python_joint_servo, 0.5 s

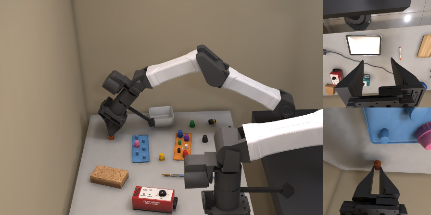R joints -6 63 49 30 90 0, 679 -365 27, 62 -7 -78, 11 99 0, 15. L joints 0 4 98 78 90 1, 306 302 190, 1 0 -100, -2 100 0, 75. Camera 469 1142 1044, 2 -85 -52, -100 0 -4
right.servo_j([-0.105, 1.097, 0.855, 0.516, 1.574, 0.008])
right.gripper.move(0.015)
left.servo_j([-0.006, 0.062, 1.706, 1.368, 1.574, 0.013])
left.gripper.move(0.075)

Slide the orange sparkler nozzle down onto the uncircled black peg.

right.servo_j([-0.099, 1.024, 0.873, 0.598, 1.578, 0.013])
right.gripper.move(0.005)
